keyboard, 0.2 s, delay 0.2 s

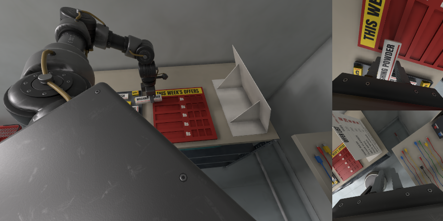R 596 250 152, 3 96 29, 96 6 -28, 20. L -83 645 495, 0 100 0, 17 0 -99, 39. Base. Head 44 58. Camera 720, 0 85 53, 100 0 0

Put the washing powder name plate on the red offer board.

L> d32 f6 w8 e1 x8
